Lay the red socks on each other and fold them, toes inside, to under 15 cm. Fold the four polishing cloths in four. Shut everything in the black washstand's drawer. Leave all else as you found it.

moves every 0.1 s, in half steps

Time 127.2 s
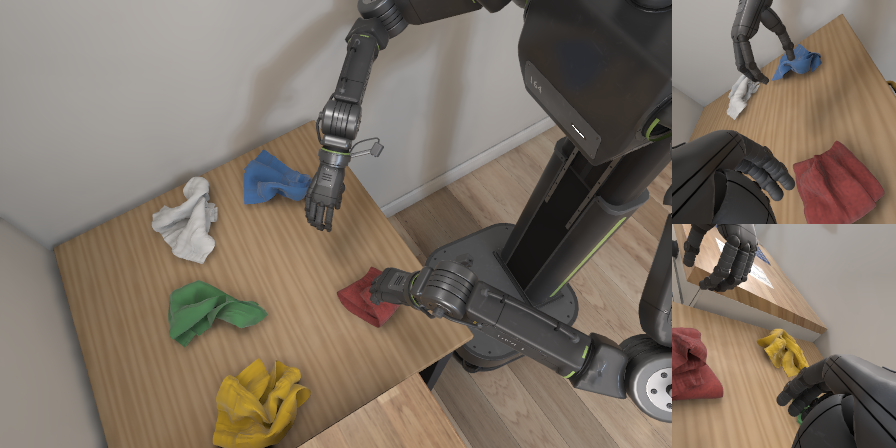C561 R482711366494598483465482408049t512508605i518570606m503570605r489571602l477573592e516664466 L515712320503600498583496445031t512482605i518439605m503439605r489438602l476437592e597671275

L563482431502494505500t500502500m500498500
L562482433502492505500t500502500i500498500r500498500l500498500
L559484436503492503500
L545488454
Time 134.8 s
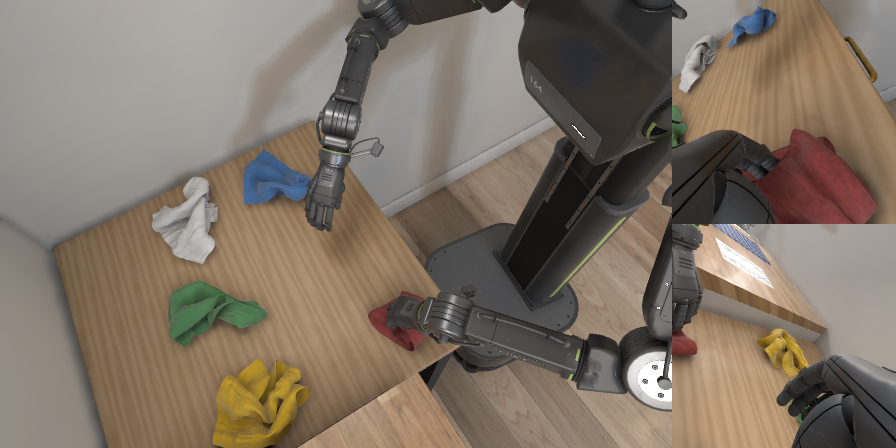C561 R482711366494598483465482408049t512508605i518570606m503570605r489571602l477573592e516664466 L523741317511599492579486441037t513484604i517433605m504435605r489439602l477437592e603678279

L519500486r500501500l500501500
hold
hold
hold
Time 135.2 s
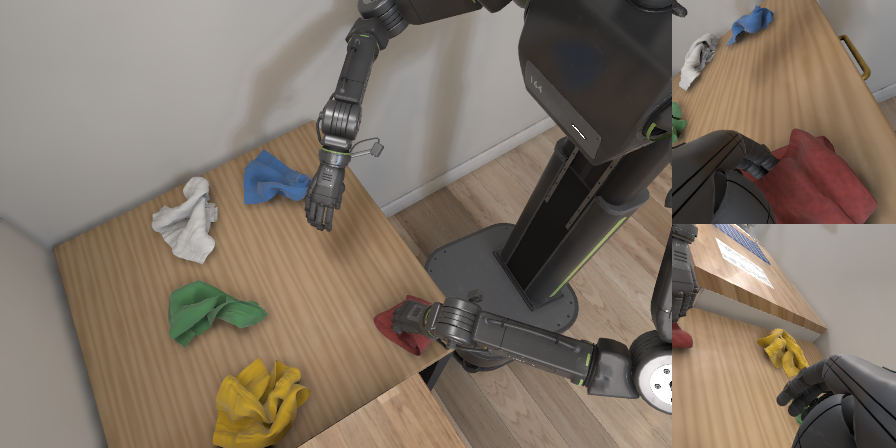C561 R482711366494598483465482408049t512508605i518570606m503570605r489571602l477573592e516664466 L525741315511599492579486441037t513484604i517433605m504435605r489440602l477438592e605677278

L502494501t500501500
L499488502r500499500l500499500
L497484503t500506500i500496500m500495500r500492500l500492501e492492494
L496480505t500504500i500499500m500497500r500493500l500493500
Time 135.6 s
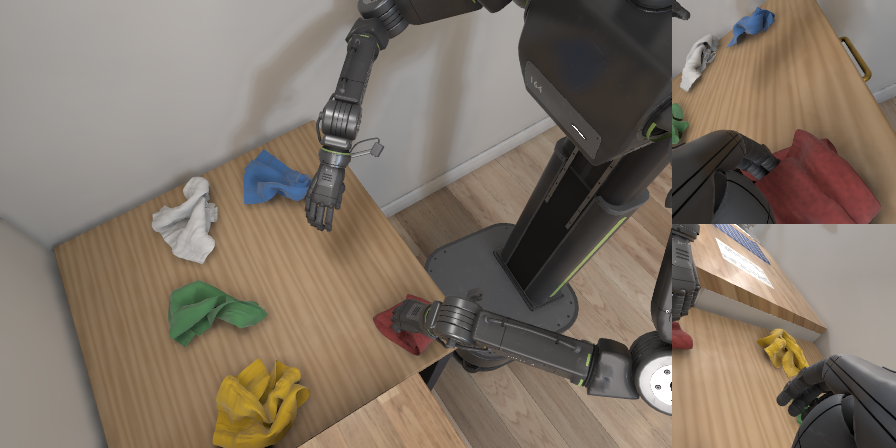C561 R483711366494598483465482408049t512508605i518570606m503570605r489571602l477573592e516664466 L525739315511599491579486441042t513487604i517432605m504434605r489436602l477433593e605676278

L493468506t500509500i500494500m500492500r500488500l500489499
L492456508t500503500i500499500m500498500r500496500l500496499
L492446510t500507500i500494500m500493500r500492500l500493499
L491438507501500503500t500501500i500499500m500499500r500499500l500499500
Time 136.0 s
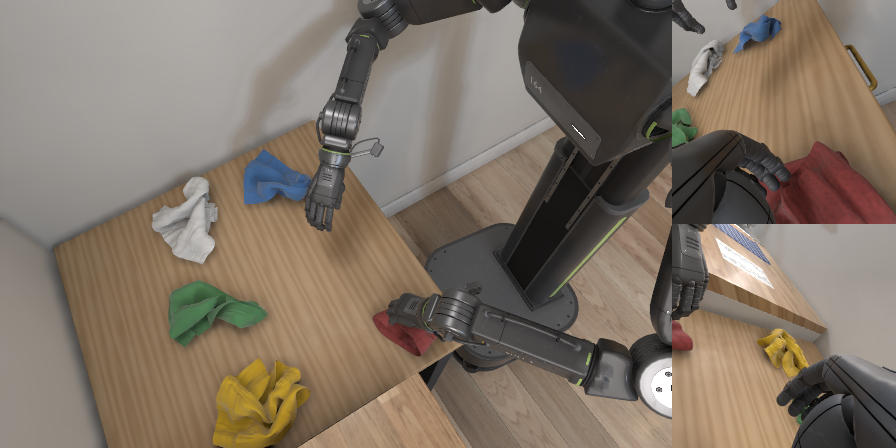C561 R482711366494598483465482408049t512508605i518570606m503570605r489571602l477573592e516664466 L523733316511599491579486441053t513494604i518428605m504428605r489427603l477425592e603674276

L489426500506494511500t500504500i500497500m500496500r500496500l501499500
L488414493511486520500t500500501i500501500m500501500r500500499l500501500
L486406488517480527500
L486402486520478530500t500497500i500502500m500503500r500502500l500502500
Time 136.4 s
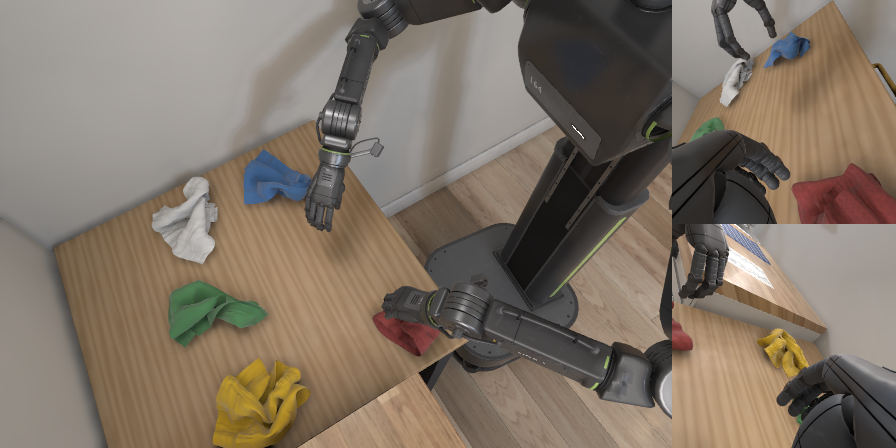C561 R482711366494598483465482408049t512508605i518570606m503570605r489571602l477573592e516664466 L520720316501600498584498446054t513495605i518428605m504427605r489427602l477426592e606671273

L486402486519478532500t500496500i500501500m500501500r500503500
L486406486519478532500t500489499i500504500m500501500l500501500
L489430489514484523500t499500500i501500500r500501500
Lt500501500i500501500m500501500
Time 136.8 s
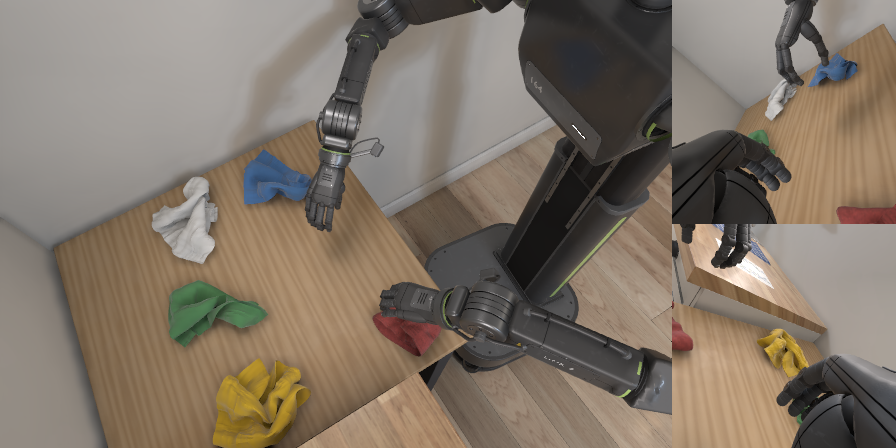C561 R483711366494598483465482408049t512508605i518570606m503570605r489571602l477573592e516664466 L518706314486599507589516456047t513489605i518430605m504429605r489429602l477427592e612667270

Li500499500
Lt500502500
hold
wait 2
Re511522494
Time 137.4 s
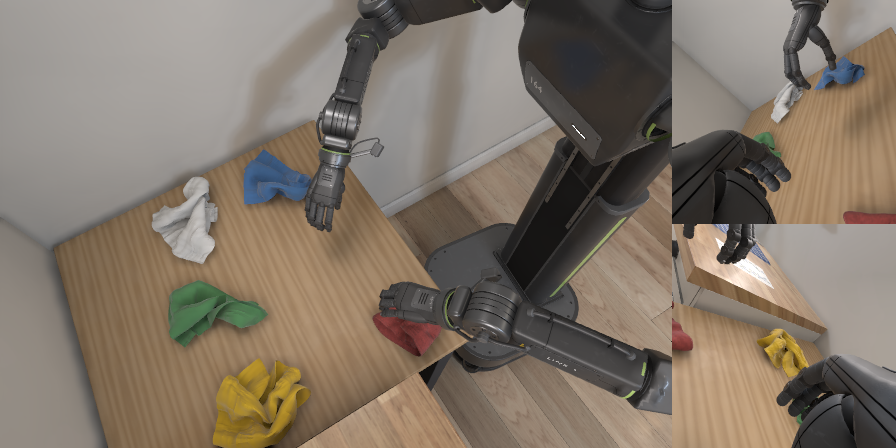C561 R482711366494598483465482408049t512508605i518570606m503570605r489571602l477573592e516664466 L517705313484598507589517457050t513492605i518429605m504429605r489429602l477427592e613666270

Re524544490
Re537562485
Re543570479
Re548572472
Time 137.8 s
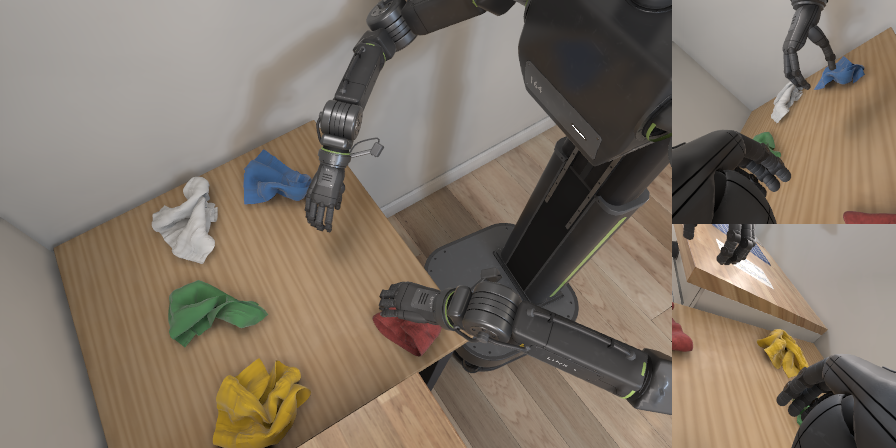C561 R483711366494598483465482408049t512508605i518570606m503570605r489571602l477573592e520672464 L517705313484598507589517457050t513492605i518429605m504429605r489429602l477427592e613667270

Re550570469
hold
Re523532481
hold
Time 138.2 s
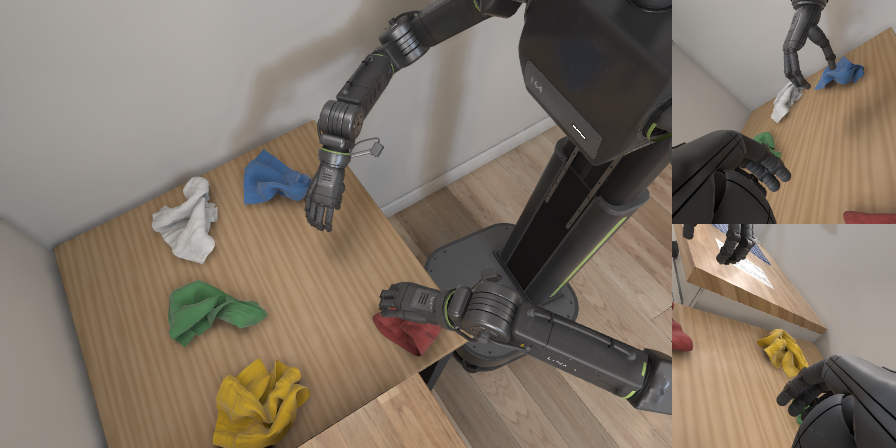C561 R483711366494598483465482408049t512508605i518570606m503570605r489571602l477573592e526681460 L517705313484598507589517457050t513492605i518429605m504429605r489429602l477427592e613666270

hold
hold
hold
hold
B505501500
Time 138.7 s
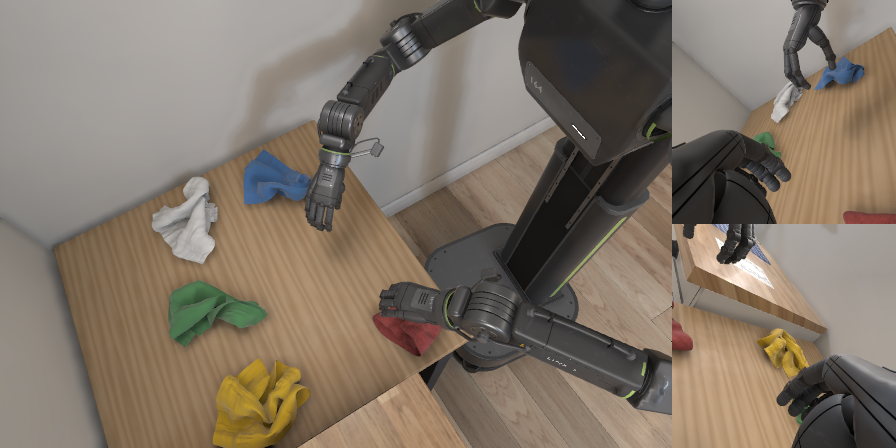C561 R482711366494598483465482408049t512508605i518570606m503570605r489571602l477573592e527682460 L517705313484598507589517457050t513492605i518429605m504429605r489429602l477427592e613666270

B516502500
B528503500
B534504500
B531503500
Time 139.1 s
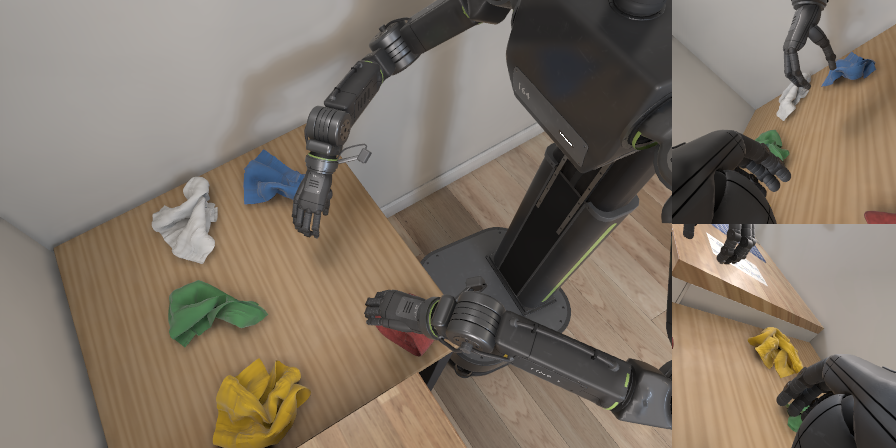C561 R474711361494598483465482408049t512508605i518570606m503570605r489571602l477573592e518682455 L509705309484598507589517457050t513492605i518429605m504429605r489429602l477427592e603667265

B519502500
hold
hold
L514492508
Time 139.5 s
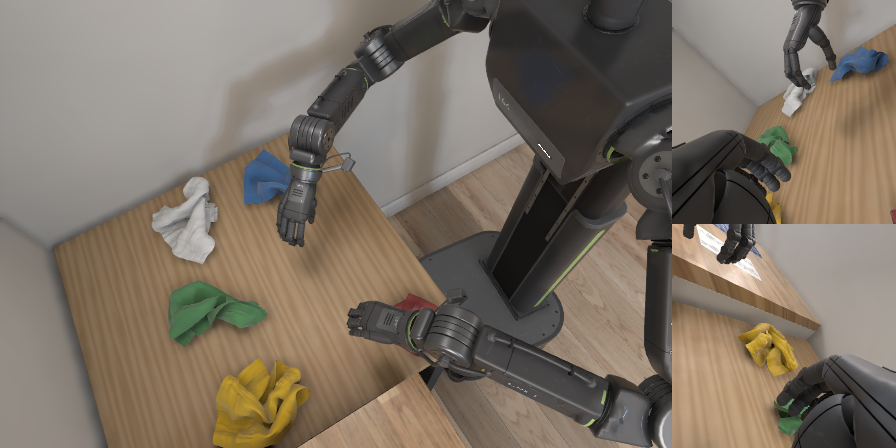C561 R469711359494598483465482408049t512508605i518570606m503570605r489571602l477573592e514682453 L504705306484598507589517457050t513492605i518429605m504429605r489429602l477427592e600666262

hold
hold
hold
hold
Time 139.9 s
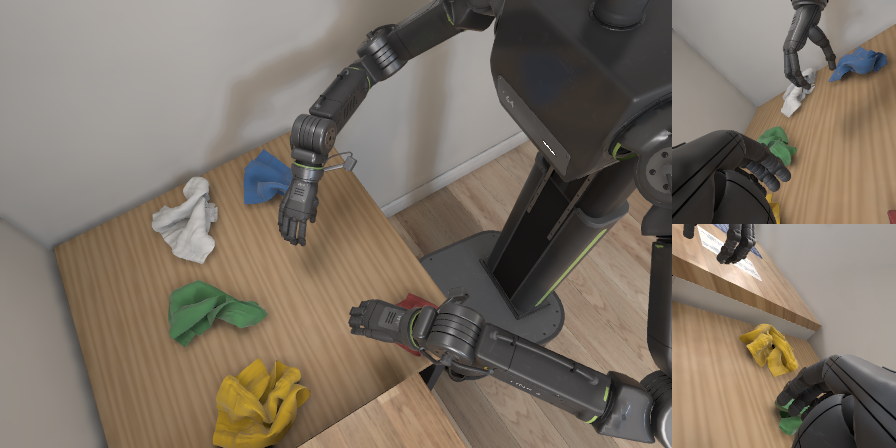C561 R469711358494598483465482408049t512508605i518570606m503570605r489571602l477573592e514682452 L504705306485599508589517457050t513492605i518429605m504429605r489429602l477427592e599667263

hold
hold
hold
hold
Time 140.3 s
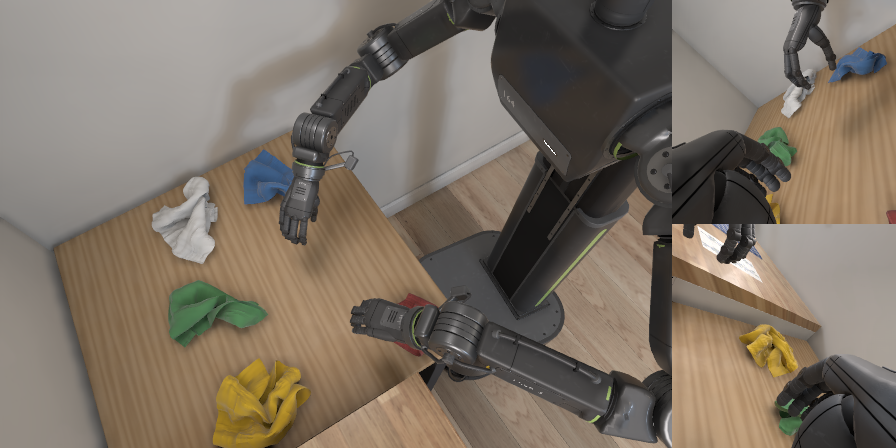C561 R470711359494598483465482408049t512508605i518570606m503570605r489571602l477573592e514682453 L504705306484598507589517457050t513492605i518429605m504429605r489429602l477427592e600666263

hold
R502508501e498508499 L502508501e498510499
R504522502e500524500 L504522502e500526500
R503542503e501542498 L504542502e499542502
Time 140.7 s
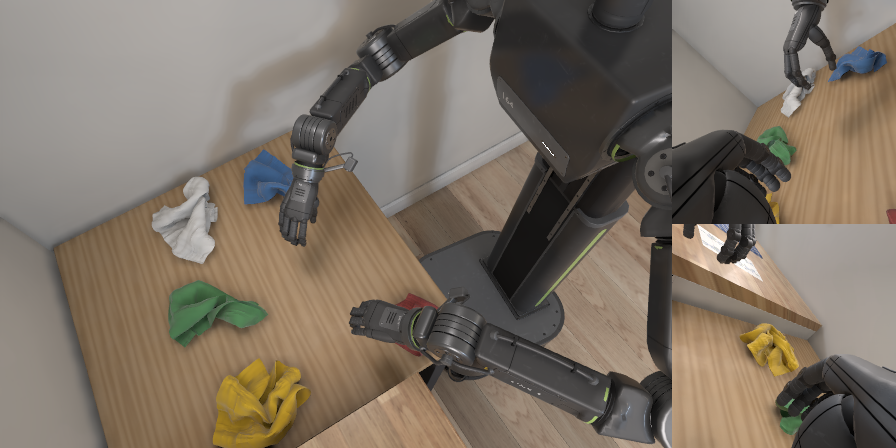C561 R469712359494598483465482408049t512508605i518570606m503570605r489571602l477573592e514683453 L504706306484598507589517457050t513492605i518429605m504429605r489429602l477427592e600668263

R501556503e501552498 L502554501e499554502
R500560500e501556498 L501560503e497558501
R502552501e498556499 L501552503e498556499
R502534501e498542499 L502534501e498540499
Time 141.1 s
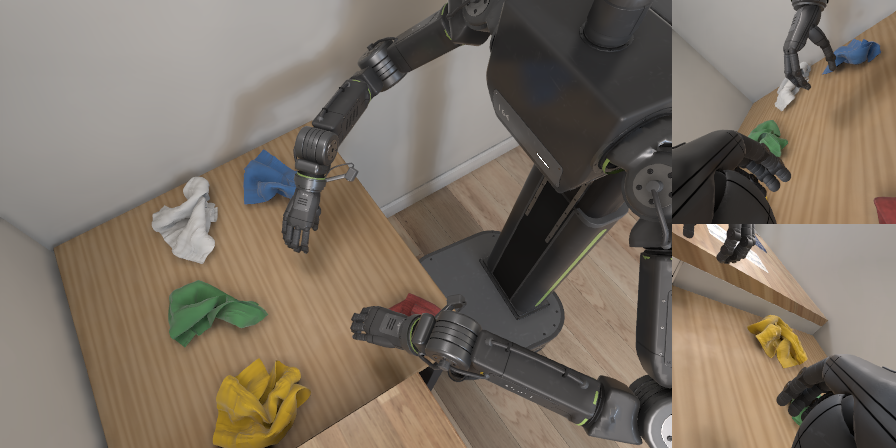C561 R469721359494598483465482408049t512508605i518570606m503570605r489571602l477573592e514691453 L504715306484598507589517457050t513492605i518429605m504429605r489429602l477427592e600676263

L502516501
hold
hold
hold
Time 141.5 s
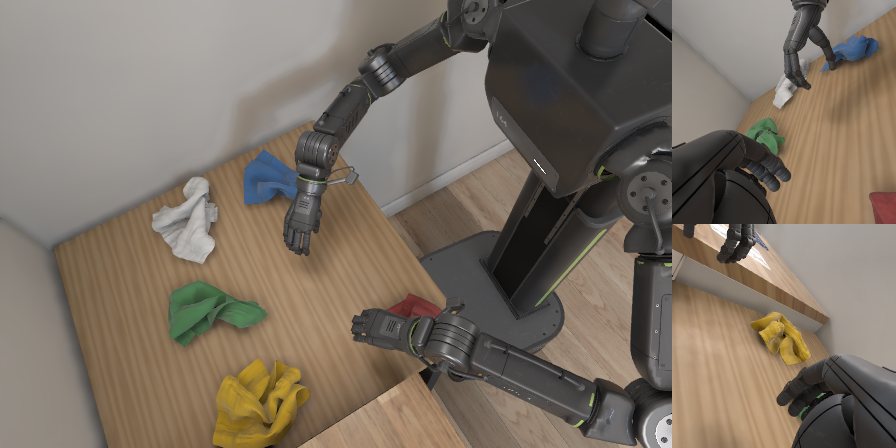C561 R469723359494598483465482408049t512508605i518570606m503570605r489571602l477573592e514694453 L504717306484598507589517457050t513492605i518429605m504429605r489429602l477427592e600679263

R479500524500504500500t500501500r500499500l500498500
R457500547503510499500t501506500i500497500m500498500r500498500l500497500
R438500567503514499500t500502500i500498500
R430498575503516499500t500504500i500498500r500497500l500498500
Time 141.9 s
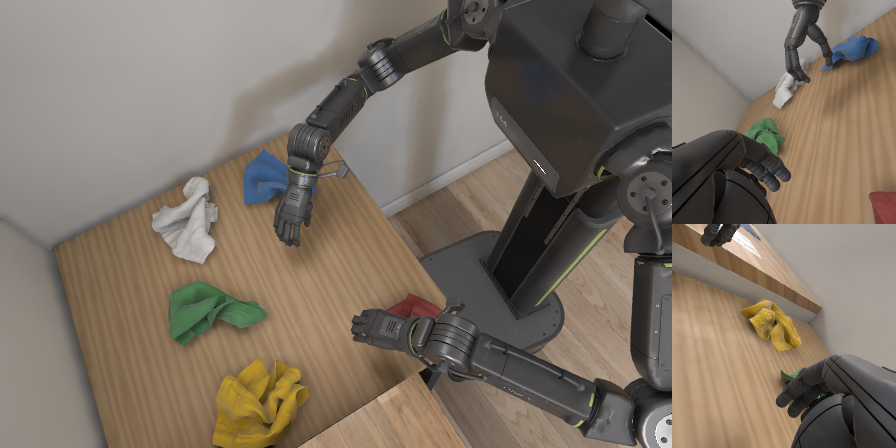C561 R463724365494599485460483410044t513511605i518568606m503569605r489569602l477570592e514692455 L504717306484598507589517457050t513492605i518429605m504429605r489429602l477427592e600679263

R427500576503516499500t500510499i500494500m500496500
R427498576503516499500t500502500i500499500m500499500r500497500l500498500
R427498576504516500500t501508499i500495499m500497500
R427500578504516500500t500498500i500498500m500497500r500498500l500497500
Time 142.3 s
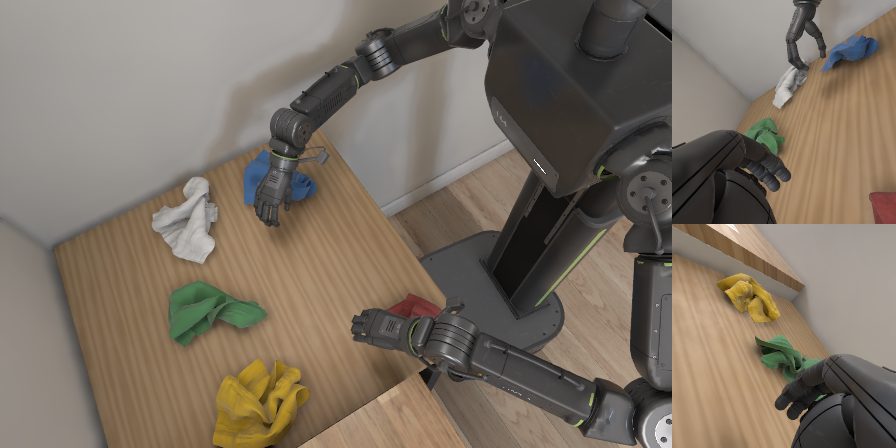C561 R451724377493599487452485413035t513518604i518564605m503566605r489566602l477568592e513689460 L504717306484598507589517457050t513492605i518429605m504429605r489429602l477427592e600679263

R426508580504514500500t500502500i500497500m500499500r500498500
R423516583505512498500t500506499i500496500m500498500r500496500l500496500
R420520584505512498500t500499500i500499500m500499500
R417522585505512498500t500505499i500496499m500497499r500495500l500496500
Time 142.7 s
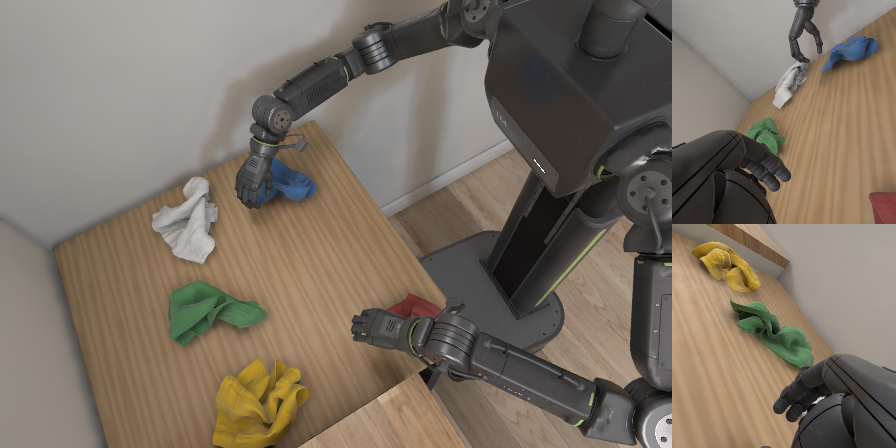C561 R438726390494599490446488416030t513520604i518561605m503564605r489563602l477564592e511685461 L504717306484598507589517457050t513492605i518429605m504429605r489429602l477427592e600679263

R418524588505512498500t500498501i500498500m500498500r500498500
R423522583505510498500t500501500m500499500r500498500
R445516560t501508499i500495500m500498500
R469508533t500501500i500499500m501500500
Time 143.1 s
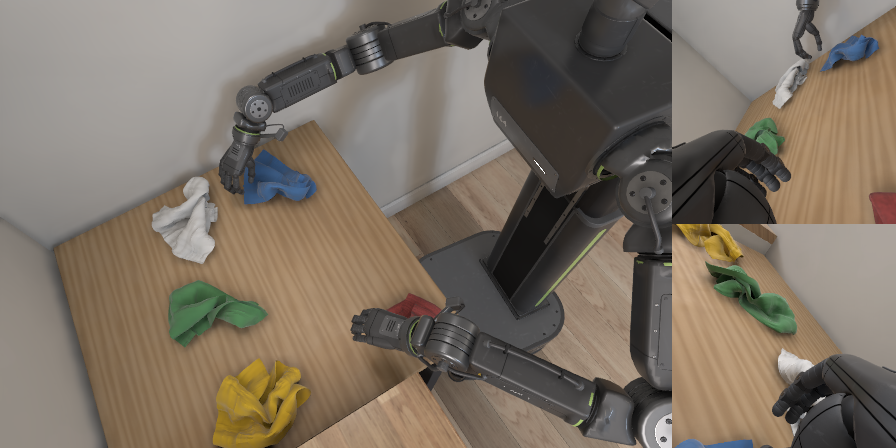C561 R428730401495600492443491419026t513521604i518559605m503562605r489560602l477562592e507683459 L504717306484598507589517457050t513492605i518429605m504429605r489429602l477427592e600679263

R488502513502502501500t500498500i500501500m500498500
hold
hold
hold
R503512499503504499500i500499500m500498500r500499500l500499500
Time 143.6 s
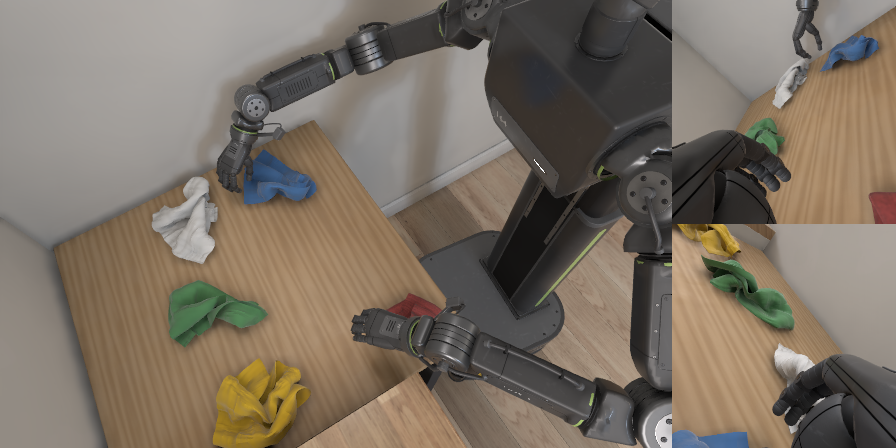C561 R426730403495600493442491419028t513520604i518559605m503560605r489560602l477562592e507683458 L504717306484598507589517457050t513492605i518429605m504429605r489429602l477427592e600679263

R503524499503506497500t500504500i500498500m500499500r500498500l500498500
R503534497505508498500t500501500m500499500
R502538494505508498500t500503500i500498500r500498500l500497500
R502540494506508496500t501509498i500495499m500497500
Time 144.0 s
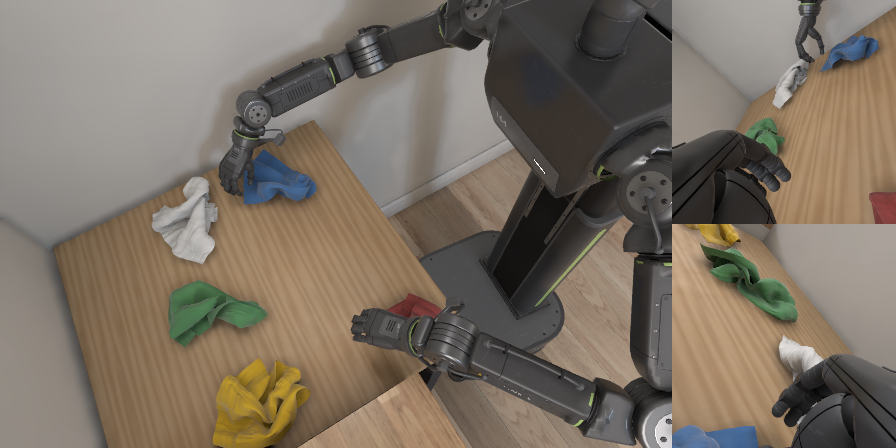C561 R426735403496600495439494421024t513521604i518557605m503559605r490558602l476560592e507684456 L504717306484598507589517457050t513492605i518429605m504429605r489429602l477427592e600679263

R502540494504508495500t500501500i500499500m501500500
R502534496t500507498i500496499m500498499
R503530499t499496501i500502500m500499500
R502524501502502501500
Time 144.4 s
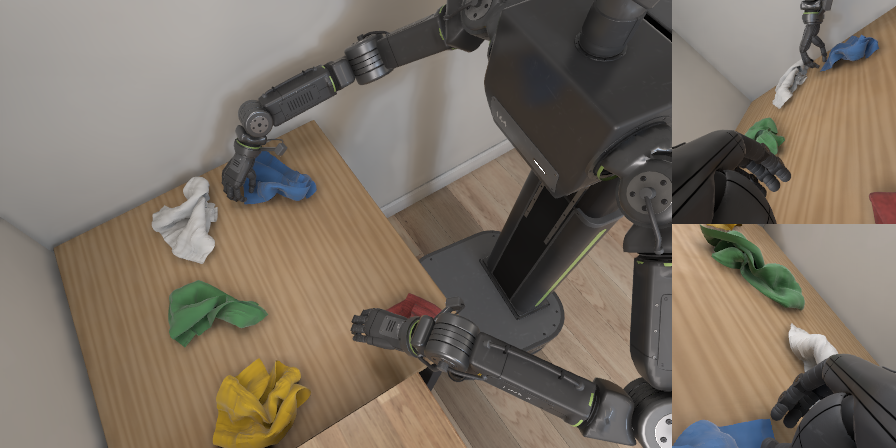C561 R426741402498600497436496423016t513527603i518554605m503557604r490557602l476558592e507686453 L504717306484598507589517457050t513492605i518429605m504429605r489429602l477427592e600679263

R502522501
R503522499i500501501
R503520499
R502514501
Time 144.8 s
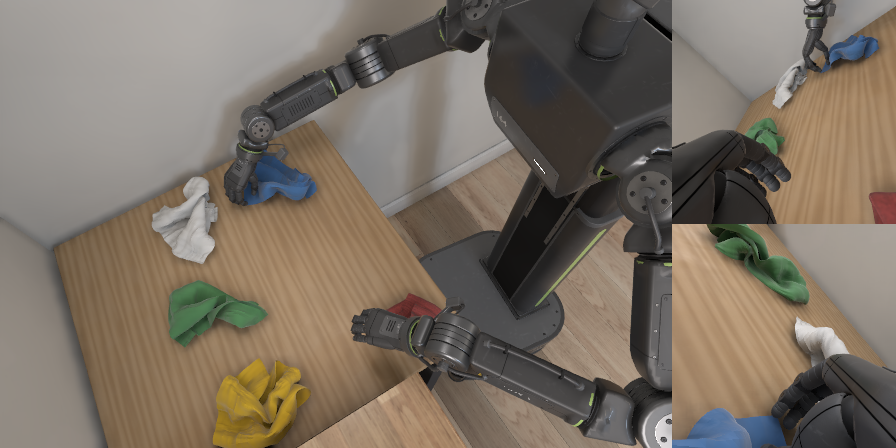C561 R426745402498600497436497423021t512523604i518557605m503556605r490557602l476558592e507687452 L504717306484598507589517457050t513492605i518429605m504429605r489429602l477427592e600679263

R502506501
hold
R502504501
Rt500499501
hold
Rt500501501i500498500m500499501r500498500l500499500
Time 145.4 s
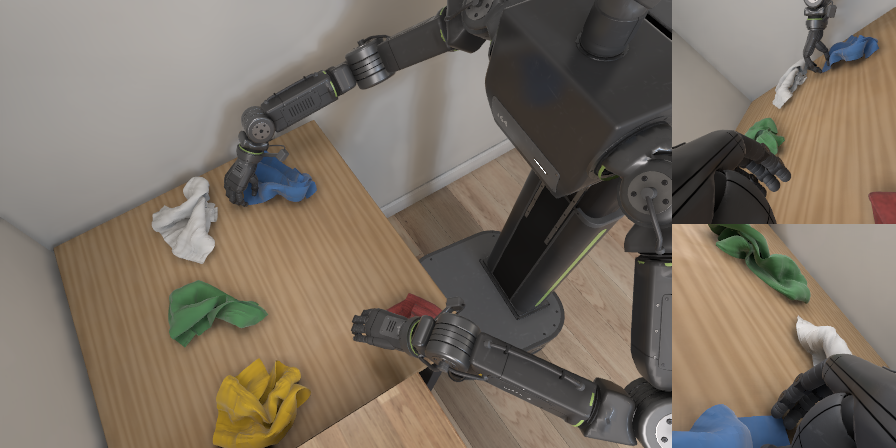C561 R426745402498600498436497423021t512523604i518557606m503556605r490557602l476558592e507687451 L504717306484598507589517457050t513492605i518429605m504429605r489429602l477427592e600679263

Rt501506499i500495499m500499500r500493500l500494500
Rt501513497i500491498m500496499r500493500l500493500
Rt501513496i500492498m500496499r500494500l501494500
Rt501506498i500496499m500497499
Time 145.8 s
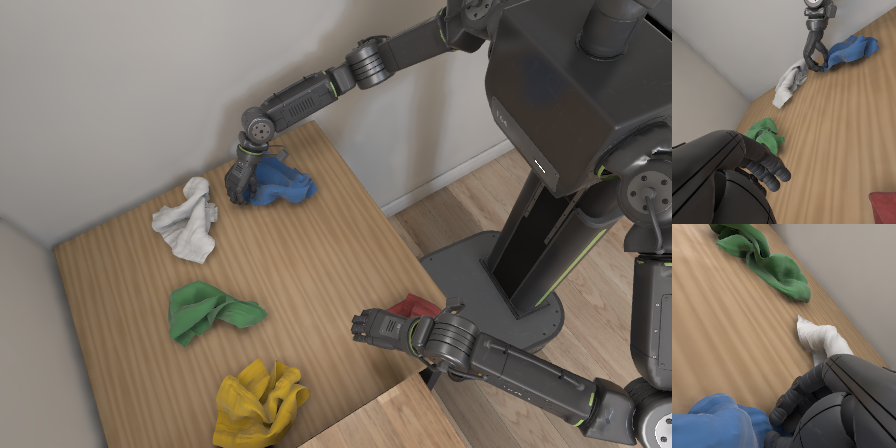C561 R426745402498600498436497423004t513533602i518549604m503553604r490550602l477552592e507687451 L504717306484598507589517457050t513492605i518429605m504429605r489429602l477427592e600679263

R504502502t500499500m500499500r500497500l500497500
Ri500501501l500498500
Rt500496502i500502501r500499500l499500500
Rt500495502i500504501m500501501r500504500l500504500
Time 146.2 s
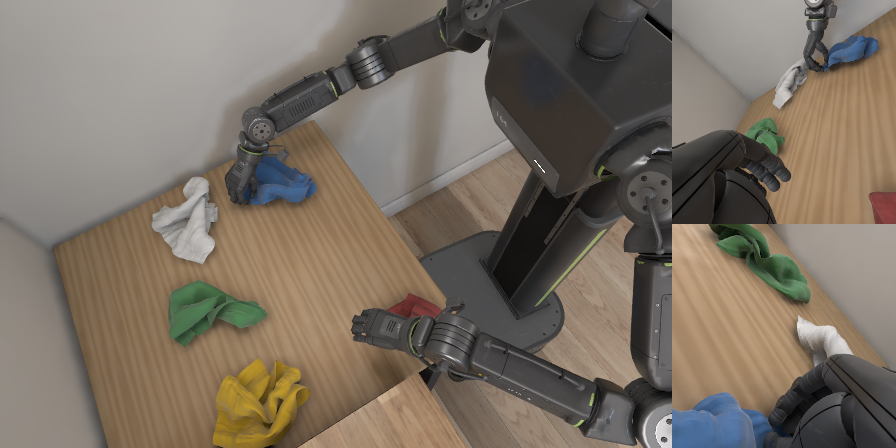C561 R426745402497600497436496423007t513531603i518549604m503552604r490548602l476550592e507687451 L504717306484598507589517457050t513492605i518429605m504429605r489429602l477427592e600679263

Ri500503501m500500501
Rt500500501i500499500r500498500l501498500
R503502503t500505499i500496500m500499500
Rt500506498i500495499m500498499
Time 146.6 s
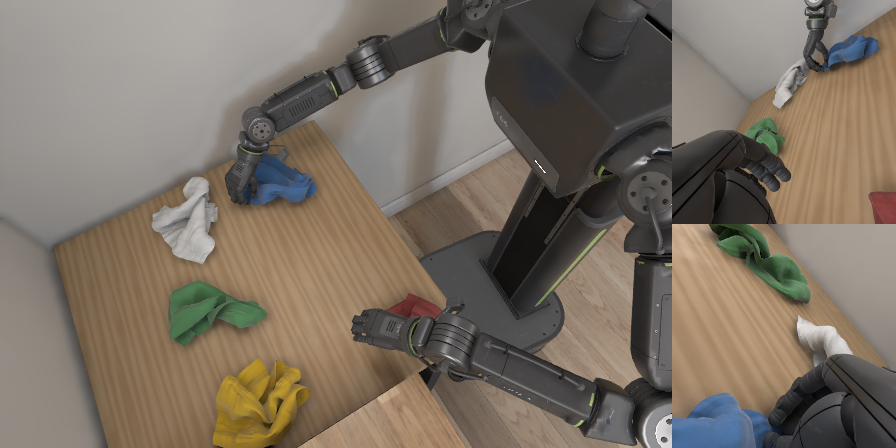C561 R426745402498600497436496423005t513532603i518548605m503552605r489548602l477550592e507687451 L504717306484598507589517457050t513492605i518429605m504429605r489429602l477427592e600679263

Rt500504499i500497500r500497500l500497500
Rt500501500
Rt500502499i500498499m500499500
Rt501504499i500497499m500498500r500499500l500499500
R503502503t501510496i499494497m500496499l500499500
Rt502513495i499493497
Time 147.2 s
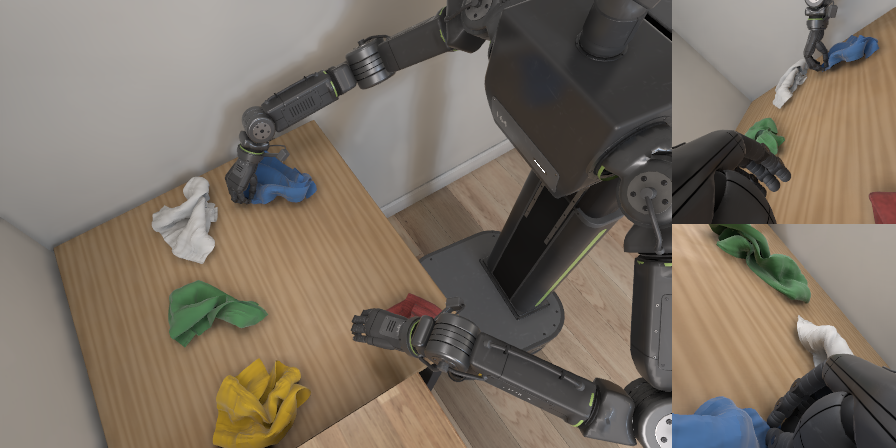C561 R426745402498600497436496423000t513535602i518546604m503549604r489545602l477547592e507687452 L504717306484598507589517457050t513492605i518429605m504429605r489429602l477427592e600679263

Rt502513494i499492497m500496499r500499500
R503502503t502513494
Ri500492497l500499500
Rt502509496i500492497m500498499r500499500
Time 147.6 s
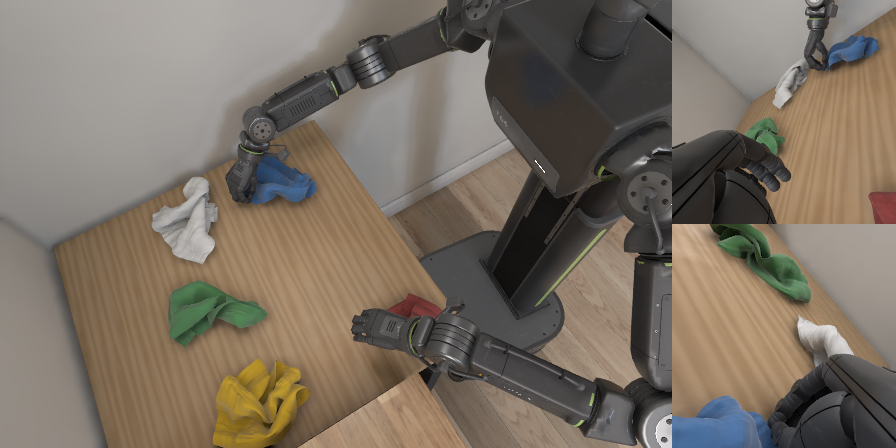C561 R426745402498600497436496423000t512541600i517546604m503546604r489545602l477546592e507687452 L504717306484598507589517457050t513492605i518429605m504429605r489429602l477427592e600679263

hold
Ri499491497l500499500
Rt500491504i500501501m500501502r500497500l500498500
Rt500494504i500498501m500499502r500494500l500495500
Ri500497501m500498502l500495500
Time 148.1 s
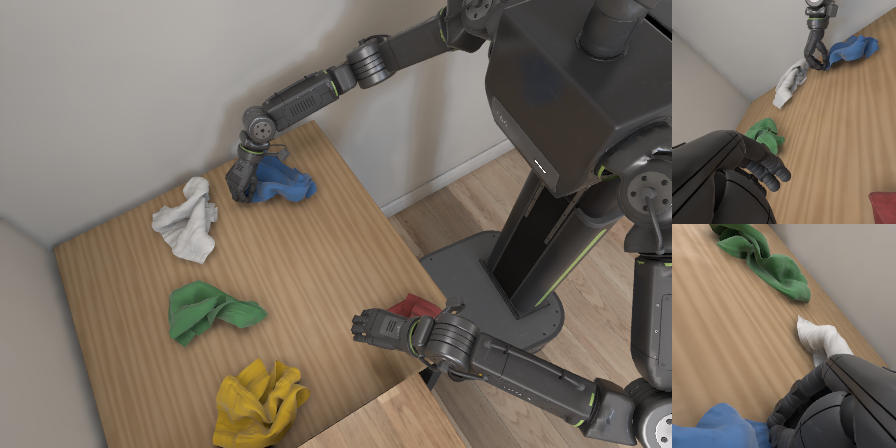C561 R426745402497600497436496423000t512536603i517545605m503547605r489542603l476544592e507687452 L504717306484598507589517457050t513492605i518429605m504429605r489429602l477427592e600679263

Rt501500502m500496501
Rt501502501i500495499m500495500
Rt501503501i500494499m500495500
Rt501505500m500494500
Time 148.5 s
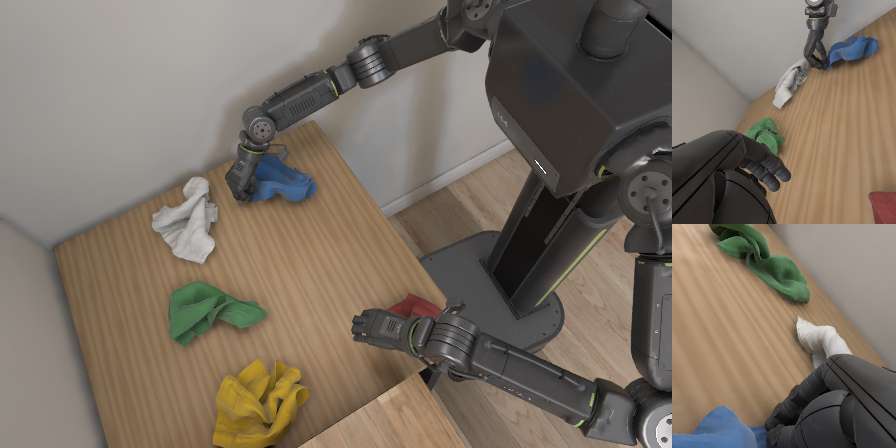C561 R426745402497600497436496423000t512537605i518544606m503542606r489538602l476540592e507687452 L504717306484598507589517457050t513492605i518429605m504429605r489429602l477427592e600679263

Rt502507498m500498499
Rt503517494i498489496m501494498
Rt504525489i498485493m501493496
hold
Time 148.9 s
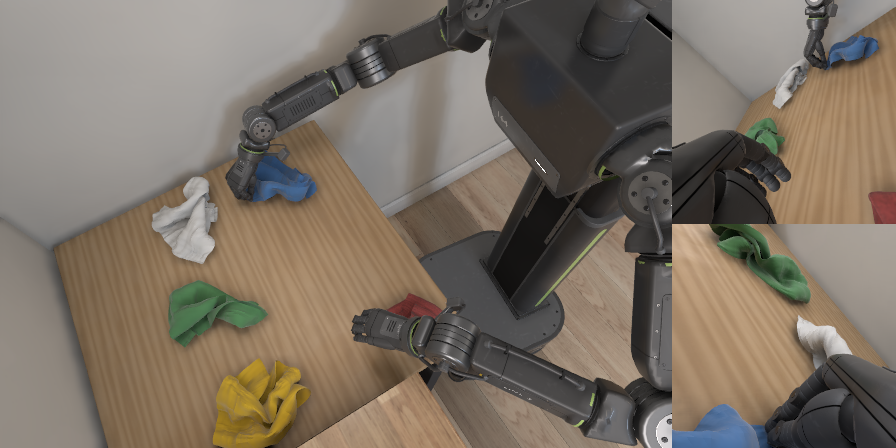C561 R426745402497600498436497423000t511538605i517542605m503539605r489538602l476540592e507687452 L504717306484598507589517457050t513492605i518429605m504429605r489429602l477427592e600679263

hold
hold
hold
R503494503
R505484504
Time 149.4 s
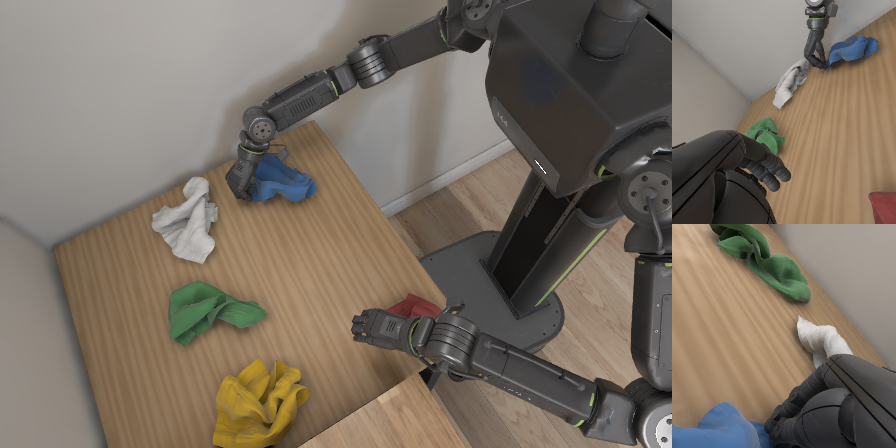C561 R426745402498600498436497423000t511540604i518542605m503538605r489538602l476540592e507687452 L504717306484598507589517457050t513492605i518429605m504429605r489429602l477427592e600679263

R505474504
R506468502
R506466502
R506468502
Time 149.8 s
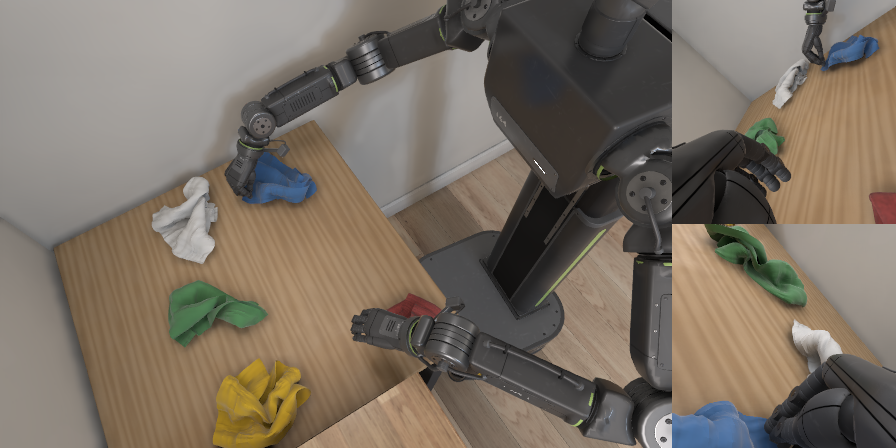C561 R427741403498600498436497423000t511540604i518542605m503539605r489538602l476540592e508686455 L504717306484598507589517457050t513492605i518429605m504429605r489429602l477427592e600679263

R504476502
Rt502497500i500499500m501503500r500504500l500503500
Rl500504500
R502496501
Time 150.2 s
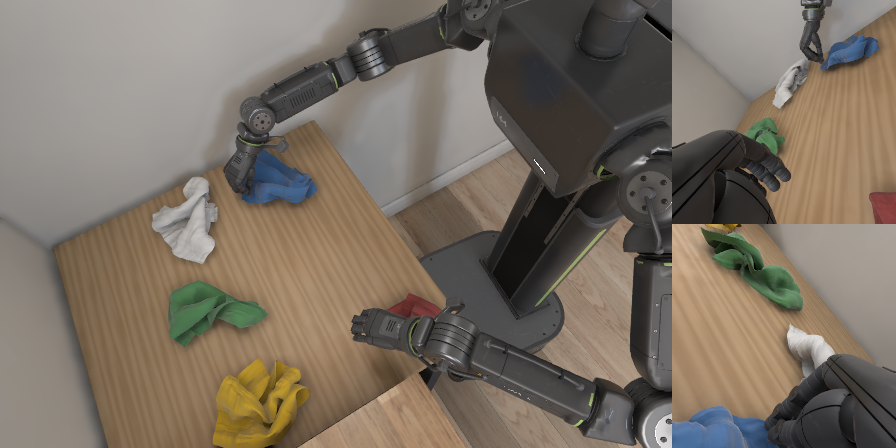C561 R427738403498600498436497423000t512538604i518544606m503540605r489540602l477542592e508686456 L504717306484598507589517457050t513492605i518429605m504429605r489429602l477427592e600679263

Rt501500500
Rt500501499
hold
Ri500497499m499501500
R503498499t500502499i500496499
Rt500503499
Rm500500501
hold
